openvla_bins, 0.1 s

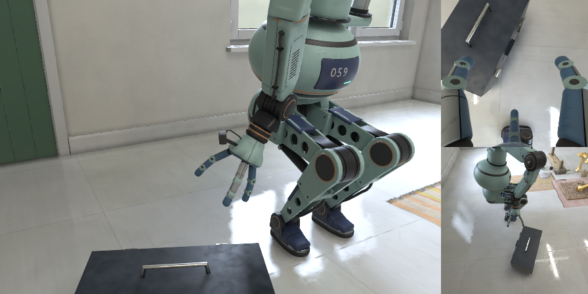R 10 106 872, -50 85 13, -8 -19 98, 142, tips 0 -82 147, 71 41 147, -71 41 147. Camera 677, 0 -94 -34

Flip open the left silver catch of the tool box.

130 138 140 130 139 132 255 128 128 128 128 128 128 128 128 128
